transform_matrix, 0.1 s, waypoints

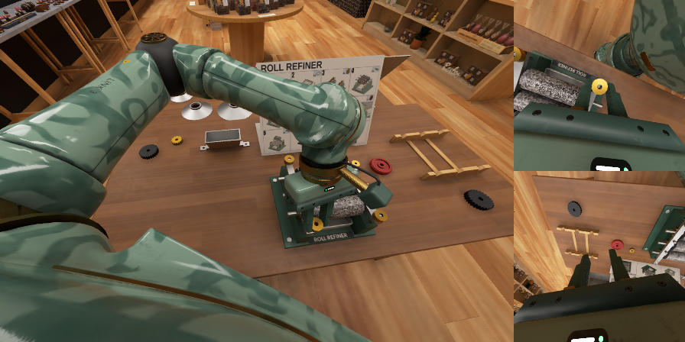R 523 -382 1147, 33 0 -94, -71 66 -25, 35. L 302 -34 979, -27 -25 -93, -68 73 0, 26. Base. Camera 149 29 1321, 53 23 -82, 40 -92 0
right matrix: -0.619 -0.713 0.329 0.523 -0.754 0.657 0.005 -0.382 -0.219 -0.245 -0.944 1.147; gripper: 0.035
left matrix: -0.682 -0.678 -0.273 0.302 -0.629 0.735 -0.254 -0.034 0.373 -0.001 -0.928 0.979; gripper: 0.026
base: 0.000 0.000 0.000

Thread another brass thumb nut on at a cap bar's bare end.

right matrix: -0.619 -0.713 0.329 0.523 -0.754 0.657 0.005 -0.382 -0.219 -0.245 -0.944 1.146
left matrix: -0.682 -0.679 -0.273 0.306 -0.629 0.734 -0.254 -0.033 0.373 -0.001 -0.928 0.975; gripper: 0.000
